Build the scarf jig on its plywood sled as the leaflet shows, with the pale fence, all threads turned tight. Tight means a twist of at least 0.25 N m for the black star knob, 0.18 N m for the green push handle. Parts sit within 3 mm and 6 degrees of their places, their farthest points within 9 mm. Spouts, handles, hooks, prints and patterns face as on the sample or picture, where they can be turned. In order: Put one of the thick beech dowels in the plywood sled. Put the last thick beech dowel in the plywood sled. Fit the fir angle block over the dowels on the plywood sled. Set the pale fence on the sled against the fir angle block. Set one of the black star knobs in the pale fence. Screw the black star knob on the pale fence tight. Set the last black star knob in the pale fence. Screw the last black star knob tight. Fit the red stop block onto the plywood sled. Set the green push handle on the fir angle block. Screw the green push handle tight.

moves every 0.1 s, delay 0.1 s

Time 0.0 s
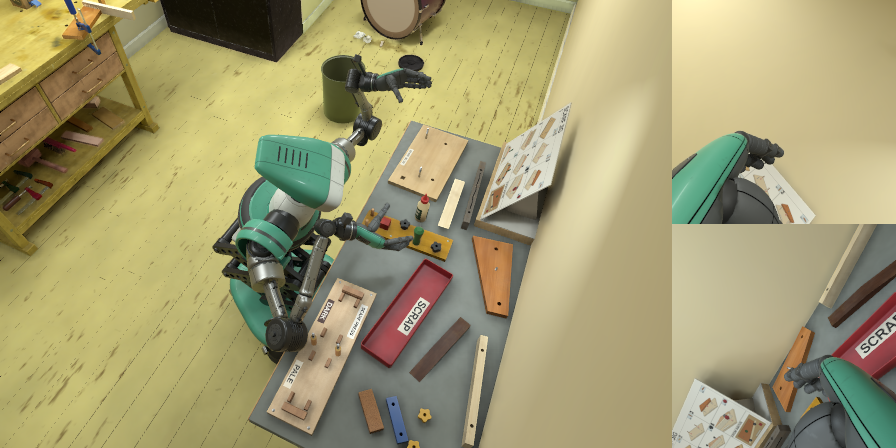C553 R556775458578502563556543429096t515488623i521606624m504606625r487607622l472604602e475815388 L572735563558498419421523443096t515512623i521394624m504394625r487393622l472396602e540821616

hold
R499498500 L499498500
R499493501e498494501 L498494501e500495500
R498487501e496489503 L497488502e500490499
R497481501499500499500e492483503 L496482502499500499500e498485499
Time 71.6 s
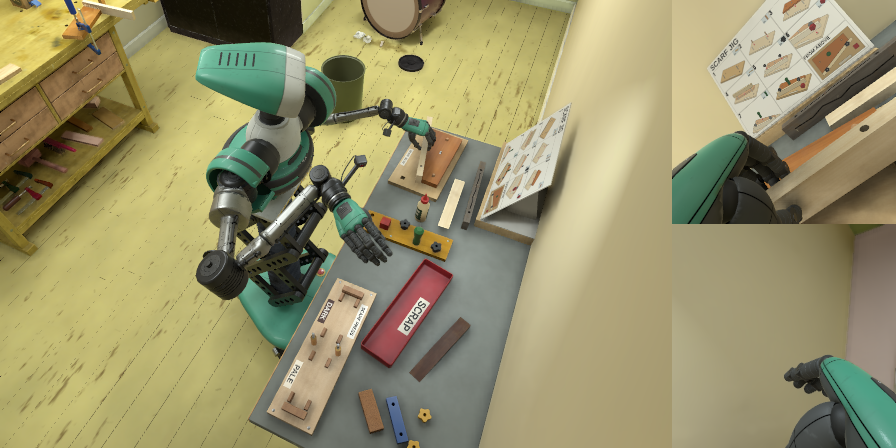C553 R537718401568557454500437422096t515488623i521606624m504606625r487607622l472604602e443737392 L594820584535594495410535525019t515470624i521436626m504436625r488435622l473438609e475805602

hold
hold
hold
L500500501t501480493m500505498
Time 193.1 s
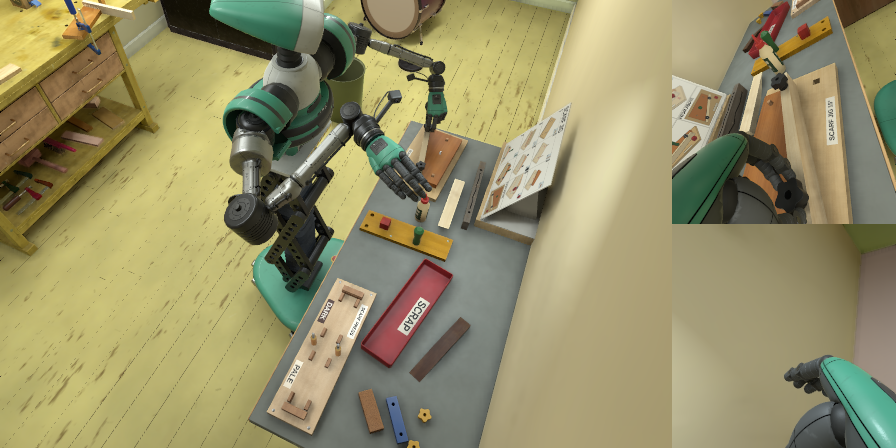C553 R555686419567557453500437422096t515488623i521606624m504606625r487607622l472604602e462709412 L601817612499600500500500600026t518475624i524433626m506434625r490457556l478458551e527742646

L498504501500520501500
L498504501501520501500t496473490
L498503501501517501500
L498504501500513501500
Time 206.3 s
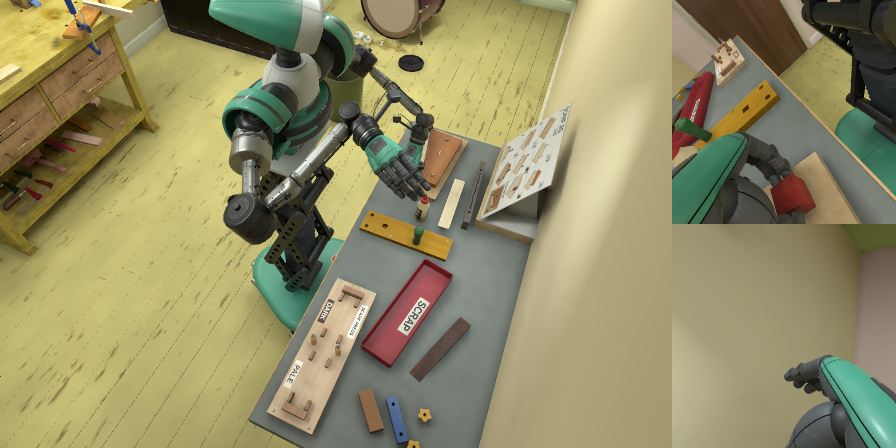C553 R555686420568557453499437422096t515488623i521606624m504606625r487607622l472604602e462709412 L572828557500600501549500587026t516475624i523434625m506435624r490457556l479458551e532757633

L500500500i500499500m499499500
L500494500t500501500i500498500m500498500
L500486500t500501500i500498500m500498500
L497479498500496500500t500504500i500494500m500494500r500501501l500501501
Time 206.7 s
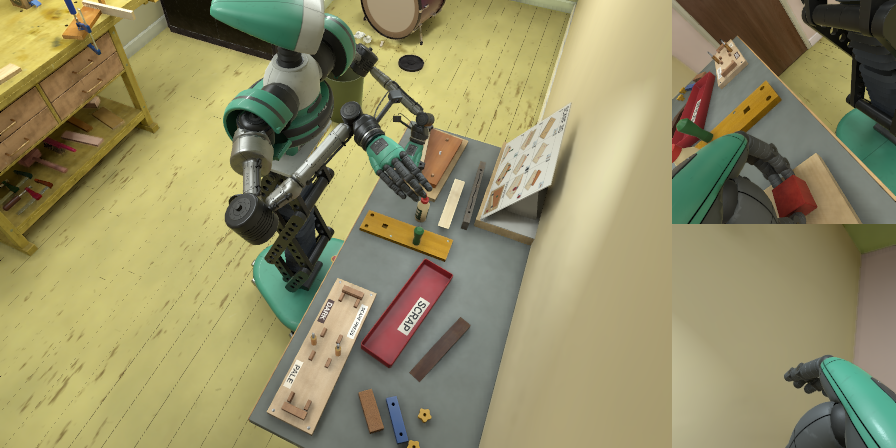C553 R555686419567557453500437422096t515488623i521606624m504606625r487607622l472604602e462709412 L572827557500600500549500587031t516478624i524432625m506432625r490457556l479458551e532756634

L491476495500491500500t499506500i500492500m500492500r500502504
L477479489500486500500t499504500i500494500l500502505
L464482481500483501500r500501507l500501504
L461485473500481501500
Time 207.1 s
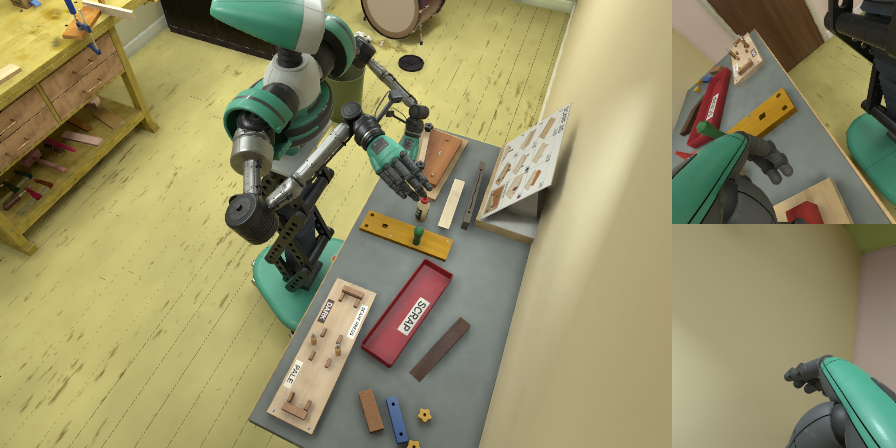C553 R555686420567557453500437422096t515488623i521606624m504606625r487607622l472604602e462709412 L565818554500600501536499593044t516483624i524424625m506425625r490459560l478460554e530752639

L467485468499481500500r500500504l501501503
L480487464499483500500r500500502
L492489462500484500500t500499500m501500501r500500502l501501503
L502492463500483500500l500500502
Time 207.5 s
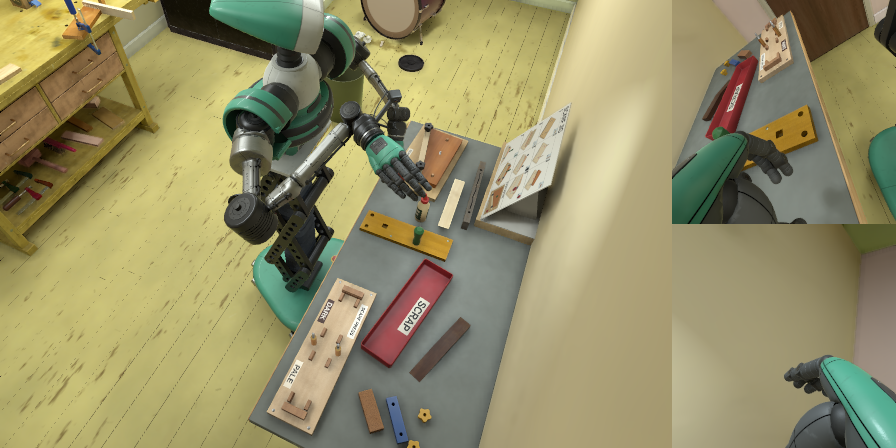C553 R555686420567557453499437422096t515488623i521606624m504606625r487607622l472604602e462709412 L554812540499600500511500599044t515483624i524424625m506424625r490459565l479461558e525753640

L507493464499482500500
L511493464499481500500
L513493462500481500500e496529460
L516493459500482500500e498527454
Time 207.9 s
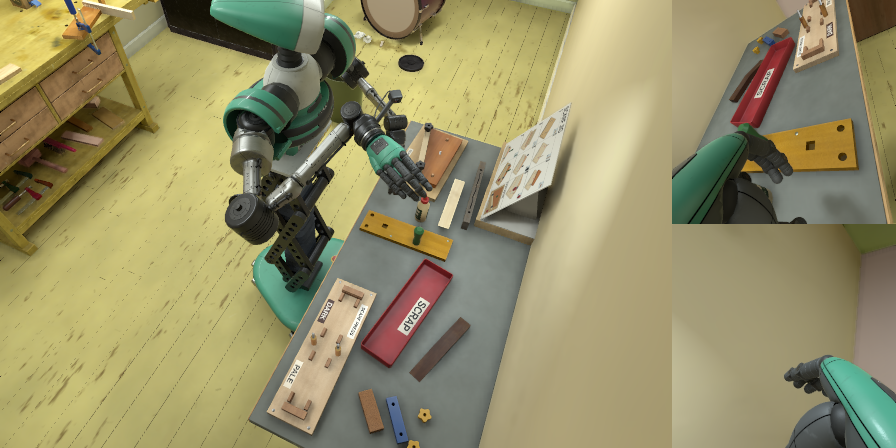C553 R555686420567557453500437422096t515488623i521606624m504606625r487607622l472604602e462709412 L557809524499600500484500599043t516482624i524424625m507424626r490459566l479461559e524765628

L520494457500482500500
L522494454500481500500
L523494453500481499500
L524493453499481499500
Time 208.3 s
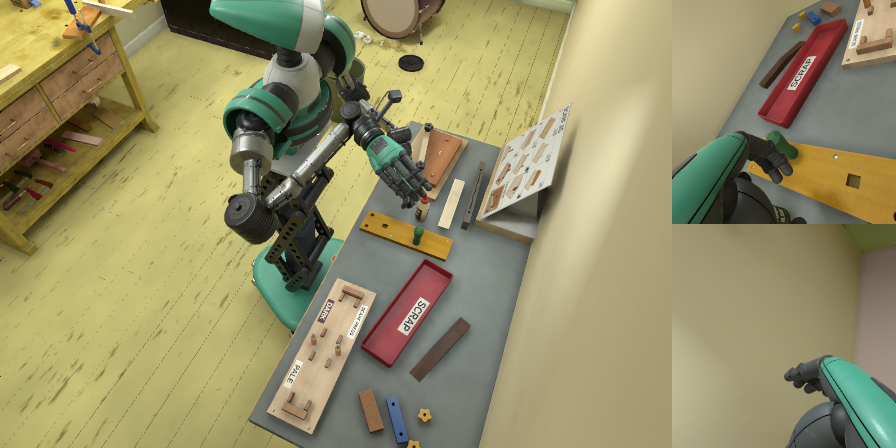C553 R555686420567557453500437422096t515488623i521606624m504606625r487607622l472604602e462709412 L566806506498600500459499591043t516482624i524424625m507424626r490459566l479461559e525775607

L523494454499482499500
L522494456500482500500e519495454
L520497460500483500500e529487465
L515506474500487499500e524488482
